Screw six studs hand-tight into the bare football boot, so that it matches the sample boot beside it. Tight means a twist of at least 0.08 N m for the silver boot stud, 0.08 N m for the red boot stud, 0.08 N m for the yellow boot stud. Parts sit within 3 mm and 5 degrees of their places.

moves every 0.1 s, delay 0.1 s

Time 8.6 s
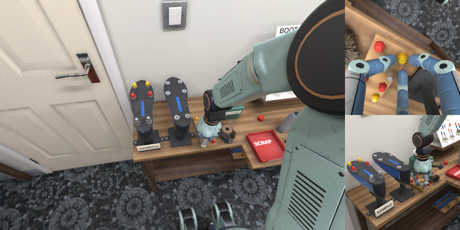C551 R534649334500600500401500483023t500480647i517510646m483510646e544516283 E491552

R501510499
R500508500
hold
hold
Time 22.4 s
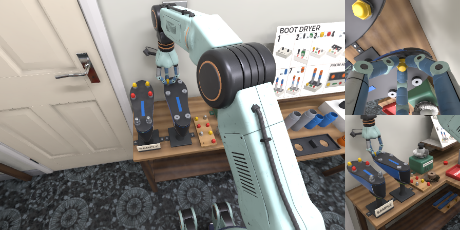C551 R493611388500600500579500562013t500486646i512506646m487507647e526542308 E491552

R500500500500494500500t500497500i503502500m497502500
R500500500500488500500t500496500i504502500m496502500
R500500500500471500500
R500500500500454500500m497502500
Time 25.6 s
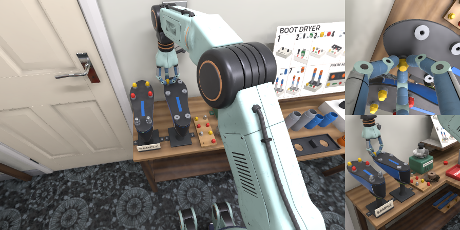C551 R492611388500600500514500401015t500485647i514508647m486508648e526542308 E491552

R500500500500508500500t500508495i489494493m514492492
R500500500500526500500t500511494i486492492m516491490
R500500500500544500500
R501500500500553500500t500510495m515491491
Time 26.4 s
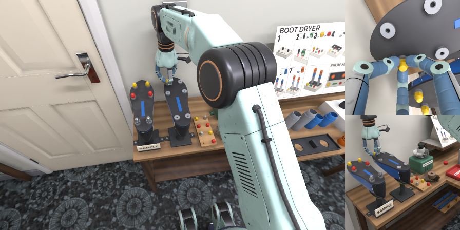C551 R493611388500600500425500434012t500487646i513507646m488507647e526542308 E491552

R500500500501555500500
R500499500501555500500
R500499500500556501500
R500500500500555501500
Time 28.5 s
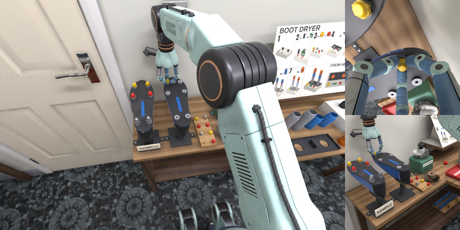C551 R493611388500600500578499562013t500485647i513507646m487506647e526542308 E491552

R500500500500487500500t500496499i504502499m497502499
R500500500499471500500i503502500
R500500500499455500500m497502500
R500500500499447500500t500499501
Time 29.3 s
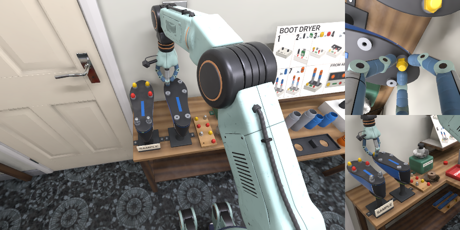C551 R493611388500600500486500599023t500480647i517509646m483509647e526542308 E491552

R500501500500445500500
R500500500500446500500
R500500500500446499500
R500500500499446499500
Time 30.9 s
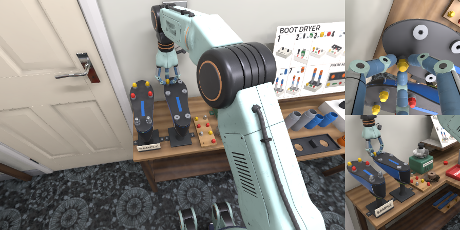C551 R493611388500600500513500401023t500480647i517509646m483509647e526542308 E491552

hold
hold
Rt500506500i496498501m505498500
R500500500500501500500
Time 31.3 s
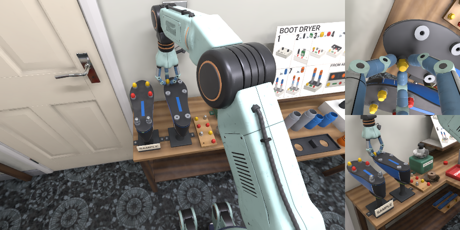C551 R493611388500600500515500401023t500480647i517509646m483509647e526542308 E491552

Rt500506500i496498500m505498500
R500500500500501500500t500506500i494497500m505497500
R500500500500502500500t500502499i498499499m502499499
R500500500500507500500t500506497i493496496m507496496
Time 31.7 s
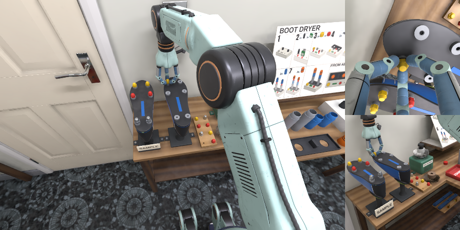C551 R493611388500600500513500401015t500486648i514508647m486508647e526542308 E491552

R500501500500526500500t500510494i488493492m512493492
R500500500500545500500t500512493i485492491m515491491
R500500500501553500500t500510495i486493493m512492493
R500500500501554500500t500511494i485493492m513491492
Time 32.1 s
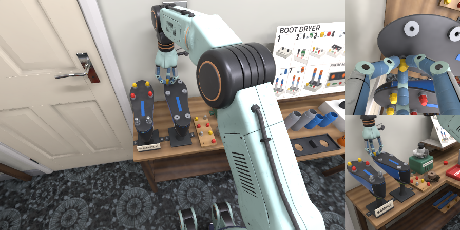C551 R493611388500600500476500403012t500487647i513507647m488508646e526543308 E491552

R500499500501555500500
R500499500500556500500
R500500500500556501500
R500500500501555500500
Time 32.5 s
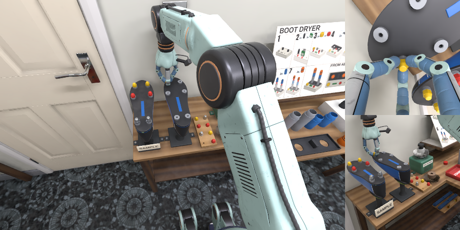C551 R493611388500600500413500451012t500487646i512507647m488508646e526542308 E491552

R500499500501555500500
R500499500500555500500
R500500501500555500500
R500500501501555500500
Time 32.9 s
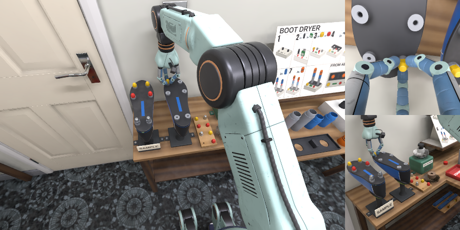C551 R493611388500600500405500532012t500487646i512507647m488507646e526542308 E491552

R500499500501556500500
R500499500501556500500
R500500501501555500500
R500500501501555501500
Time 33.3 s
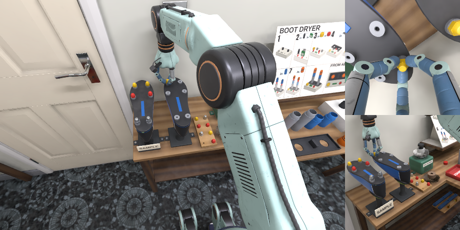C551 R493611387501600500459500591012t500486646i513506647m488507646e526542308 E491552

R500499501500556501500
R501499501500555500500
R501500500501556500500
R500500500501551500500
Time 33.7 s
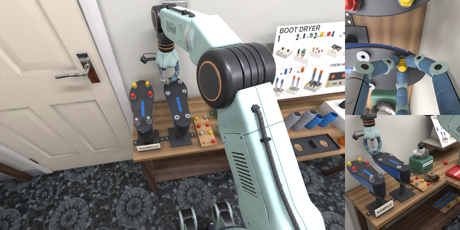C551 R493611388500600500540500592012t500486647i512506647m488507646e526543308 E491552

R500499500500532500500
hold
R501500500500502500500t500510496i488495494m511493494
Rt500508496i490496495m509494495
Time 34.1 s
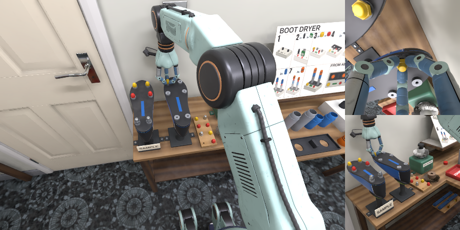C551 R492611388500600500579500562012t500486646i512506647m488507646e526542308 E491552

hold
Rt500507497i492496496m507495496
R500499500500499500500t500503499i497499499m503498499
R500499500500497500500t500499500i501501500m499501500
R500500500500494500500t500497500i503502500m497502500
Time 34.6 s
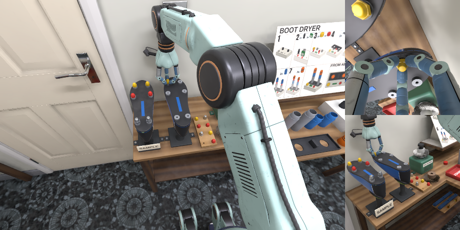C551 R493611388500600500578500562013t500485647i513506647m487507647e526542308 E491552

R500500500500487500500t500495500i504502500m496503500
R500500500500469500500
R500500500500452500500i503502500m498501500
R500500500500444499500i501501500
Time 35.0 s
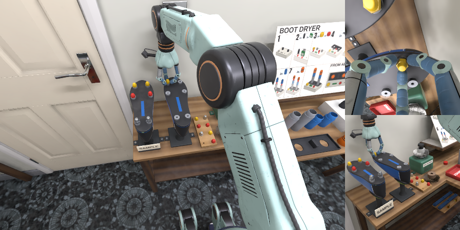C551 R493611388500600500561500579022t500481647i516508647m484509647e526542308 E491552

R500500500499443499500
R500500500499442500500
R500500500499442500500m500501500
R500500500500441500500
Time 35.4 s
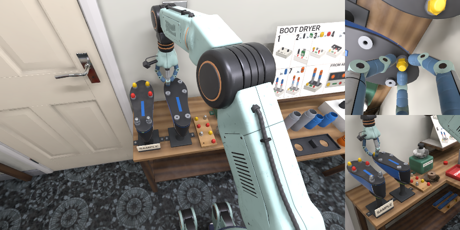C551 R493611388500600500481500598023t500480647i517509647m483509647e526542308 E491552

R500500500499442500500
R500500500499442500500
R500500500500441500500
R500500500500442500500
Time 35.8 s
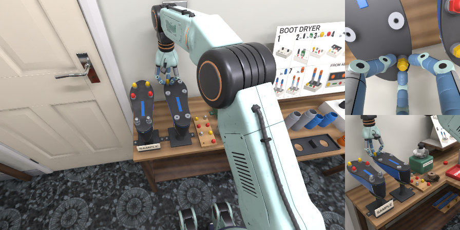C551 R493611388500600500412500548024t500480647i517509647m483510647e526542308 E491552

R500500500500442499500
R500500500499442499500
R500500500499445500500
R500500500500465500500
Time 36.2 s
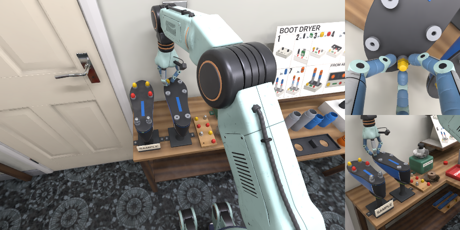C551 R493611388500600500406500465024t500480647i517509647m483510647e526542308 E491552

hold
R500500500500498500500
hold
hold
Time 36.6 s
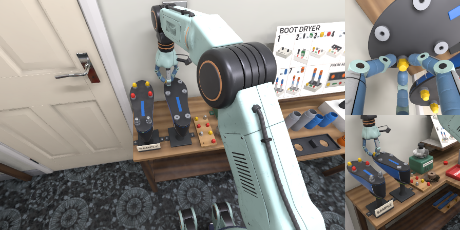C551 R493611388500600500422500438024t500480647i517509647m483510647e526542308 E491552

Rt500506500i495498500m504497500
R500500500500501500500
Rt500506500i495497500m504497500
R500500500500501500500t500506500i495497500m505497500
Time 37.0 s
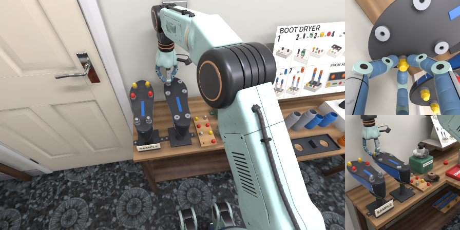C551 R493611388500600500421500438016t500485647i514508647m486508647e526542308 E491552

R500500500500502500500t500502499i497498499m502499499
R500500500500508500500t500506497i492496496m507496496
R500501500500527500500t500510494i487493492m512493493
R500501500500548500500i487493492m512493493
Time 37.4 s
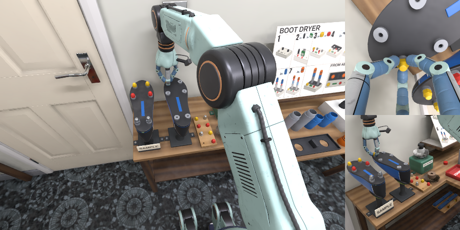C551 R493611388500600500415500448013t500486647i513507648m487508647e526542308 E491552

R500500500501557500500t500510495i486493492m512493493
R500500500501558500500t500511494i485492491m513492492
R500500500501558500500
R500500501500559500500
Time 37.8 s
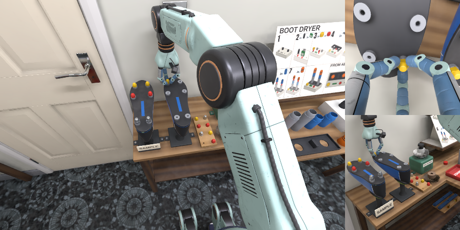C551 R493611388500600500404500528012t500487646i513507647m488507646e526542308 E491552

R500499501500560501500
R500499501501559501500
R500500500501560500500
R500500501501558500500
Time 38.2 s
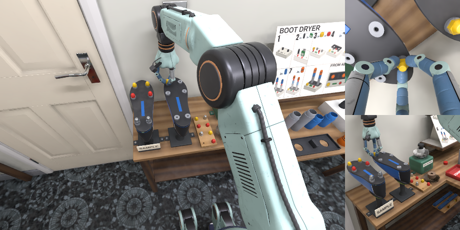C551 R493611388500600500461500592012t500487647i513507647m488507646e526542308 E491552

R500499501501559500500
R500499501500559500500
R500500501500559500500
R501500501501555500500
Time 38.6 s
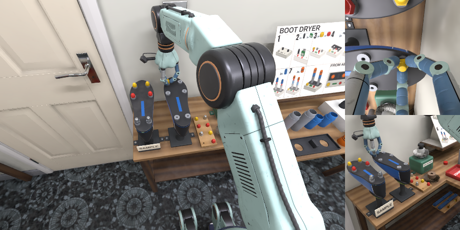C551 R492611388500600499547500588012t500486647i512506646m487507646e526542308 E491552

R501499500501534500500i486494492m513493493
hold
R501499501500502500500
hold
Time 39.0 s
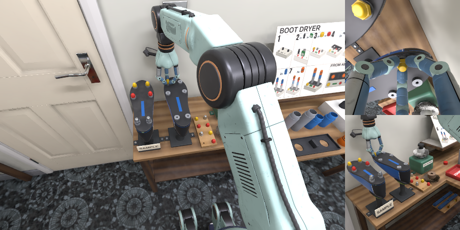C551 R493611388500600500579500562012t500486647i512507646m487507646e526542308 E491552

hold
R501500500500499500500t500509496i490495495m510495495
R501499500500497500500t500503499i496498499m503498499
R501499501500493500500t500499500i501500500m499501500
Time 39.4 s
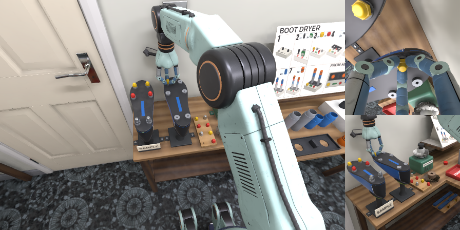C551 R493611388500600500578500562012t500486647i512507647m487507646e526542308 E491552

R501500501500487500500t500497500i503502500m497502500
R500500500500469500500t500496499i504502499m496503499
R500500500500452500500m497502500
R500500500500444500500m498501500
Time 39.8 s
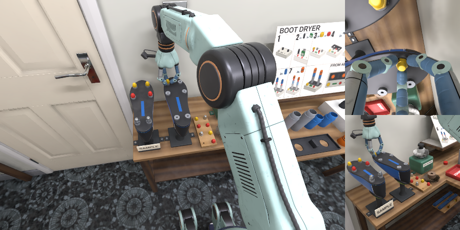C551 R493611388500600500553500585020t500482647i515508646m484508646e526542308 E491552

R500500500500442499500t500499500i501501500
R500500500499442499500
R500500500499442500500m500501500
R500501500499443500500t500499500
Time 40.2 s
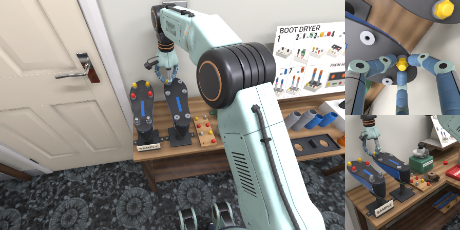C551 R493611388500600500470500595022t500481646i516509646m483509646e526542308 E491552

R500500499500442500500
R500500500500442500500
R500500500499441500500
R500500500499442499500
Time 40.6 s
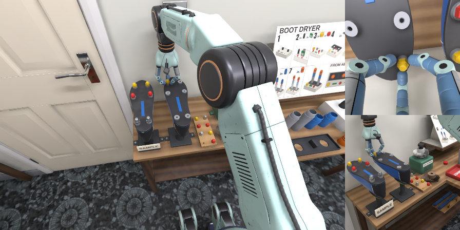C551 R493611388500600500408500538023t500480646i516510646m483510646e526542308 E491552

R500500500500443500500
R500500500500443500500
R500500500500445500500
R499500500500466500500
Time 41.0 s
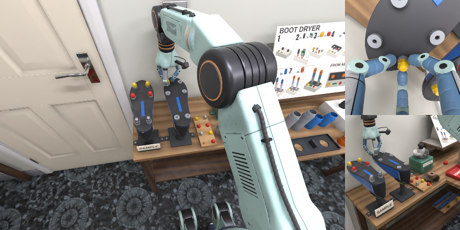C551 R493611388500600500411500455023t500480646i516510646m483510646e526542308 E491552

R500500500
hold
R500500500500500499500
hold
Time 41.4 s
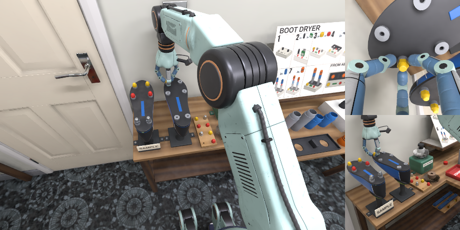C551 R493611388500600500421500438023t500480646i516510646m483510646e526542308 E491552

R500500500
Rt500504500i496498500m504498500
hold
Rt500504500
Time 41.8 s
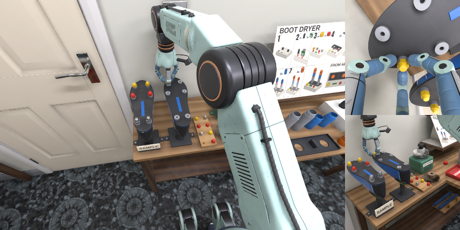C551 R493611388501600500422501438020t500482646i515509646m484509646e526542308 E491552

R500500500500501500500t500504500i496498500m504498500
Rt500504500i501500500m499500500
R500500500500503500500t500504500i501500500
R500500500500508500500t500502499i496498498m504498498
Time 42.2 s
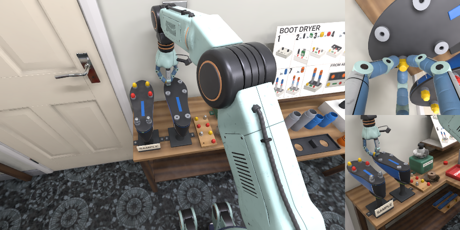C551 R493611388501600500421501439015t500486647i514508647m486508647e526542308 E491552

R500500500500527501500t500505497i490494495m510494495
R499500500500547501500t500509494i485492492m515491492
R500500500500557500500t500510494
R500500500501559500500t500510495m512493493
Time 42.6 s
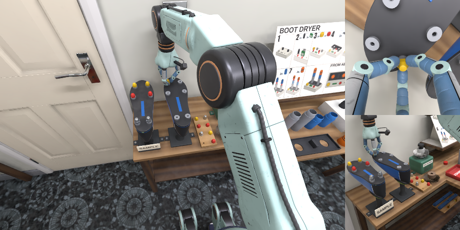C551 R493611388500600500401500485012t500486646i513507646m488507646e526542308 E491552

R500500500501559500500
R500500500500559500500
R500500500500559500500
R500500500501559500500
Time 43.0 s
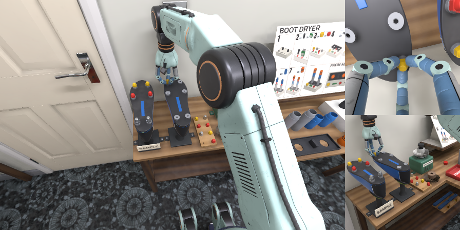C551 R493611388500600500426500567012t500486646i513507646m488507646e526542308 E491552

R500499500501558500500
R500499501501558500500
R500500501501559501500
R500500501501559501500
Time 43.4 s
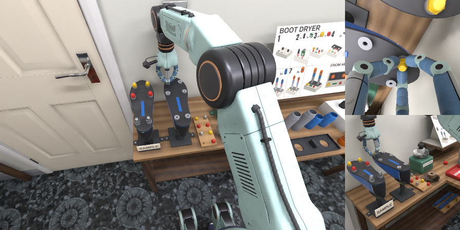C551 R493611388501600500504500600012t500486646i513506646m488507646e526542308 E491552

R500499501500559500500
R500499501500555500500
R500500500501535500500
R501499500501513500500
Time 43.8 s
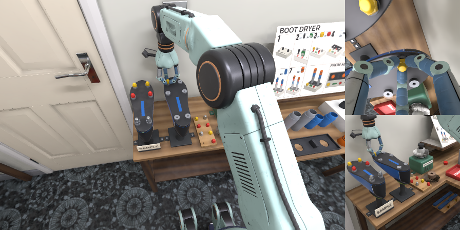C551 R493611388500600500576500565012t500486646i512506646m487506646e526543308 E491552

hold
Ri488493493m512493494
Rt500508496i491494495m509494495
R500499501500499500500t500503499i497498499m503498499
R500500501500497500500t500499500i501501500m499501500
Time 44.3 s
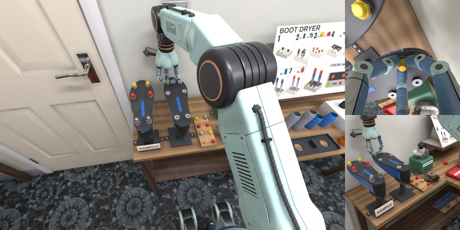C551 R493611388500600500579500562013t500486646i513506646m487506646e526542307 E491552

R500500500500493500500t500497500i503502500m497502500
R500500500500487500500t500497500
R500500500499472500500
R500500500499456500500i502501500m499501500
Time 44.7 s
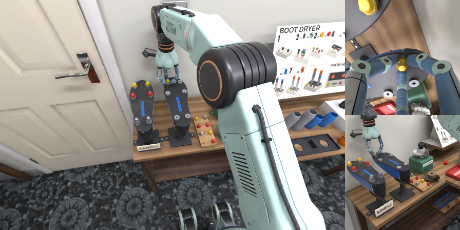C551 R493611388500600500568500573019t500483646i515508646m484508646e526542308 E491552

R500500500500447500500t500499500i501502500m499502500
R500500500500446500500t500499500i501502500
R500500500499446500500t500499500
R500501500499447500500
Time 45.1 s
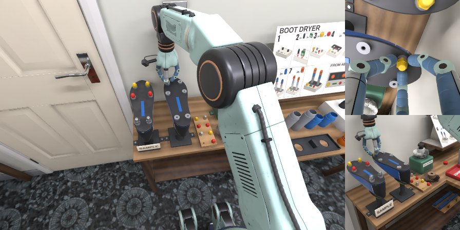C551 R493611388500600500497500600022t500481647i516509646m484509646e526542308 E491552

R500501500500447500500t500499500
R500500500500447500500
R500499500500446499500
R500500500500447499500
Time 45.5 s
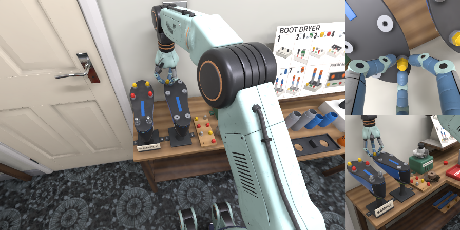C551 R493611388500600500426500568023t500480647i517510646m483510646e526542308 E491552

R500500500499447500500
R500500500499446500500
R500500500500446500500
R500500499500446500500
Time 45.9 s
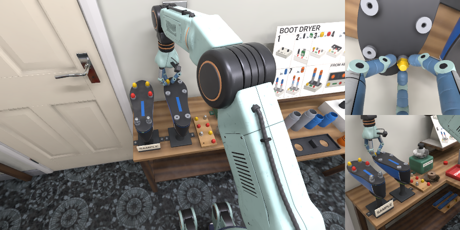C551 R493611388500600500400500494023t500480647i517510646m483510646e526542308 E491552

R500500500500447499500
R500500500500451499500
R500500500499469500500
R500500500500489500500
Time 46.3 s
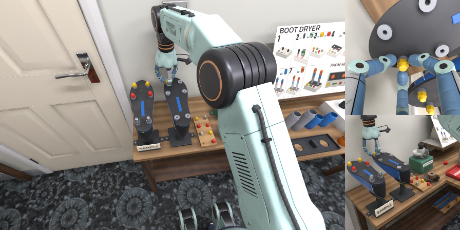C551 R493611388500600500430500428023t500480647i517510646m483510646e526542307 E491552

R500500500500498500500
hold
hold
Rt500505500i497498500m504498500
hold
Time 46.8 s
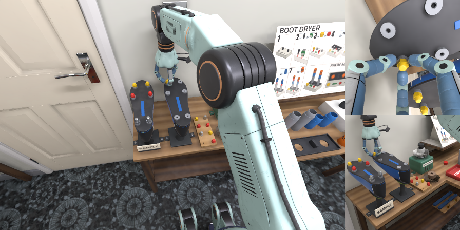C551 R493611388500600500434500425023t500480647i517510646m483510646e526542308 E491552

Rt500505500i497498500
Rt500505500i496498500m504498500
Rt500501500i496498500m499500500
R500500500500501500500i500499500m501499500
Rt500507496i492495495m509495495
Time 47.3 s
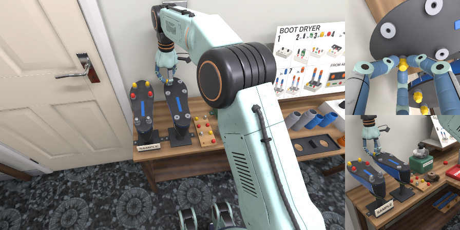C551 R493611388500600500433500425015t500485647i513508647m486508647e526542308 E491552

R500501500500504500500t500513493i486492491m516491491
R500501500500523500500
R500500500501544500500
R500500500501555500500t500512494i485492491m515491491
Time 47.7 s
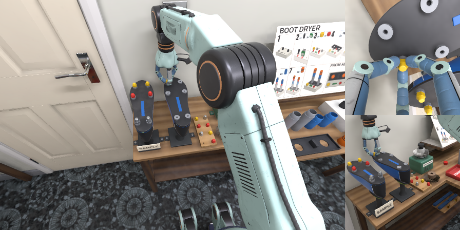C551 R493611388500600500423500436012t500487646i512507646m488508646e526542308 E491552

R500500500500555500500t500514493i483491490m516489490
R500499500500556500500t500515492i481490488m518488488
R500499500501557500500t500516491i480489487m519487487
R500500500501556500500
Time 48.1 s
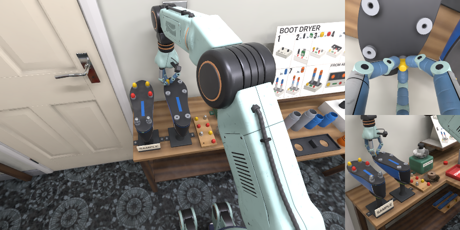C551 R493611388501600500401501513012t500487646i512507646m489507646e526542308 E491552

R500500500501556501500i480490487
R500499501500555501500
R500499501500556500500
R500499501501556500500
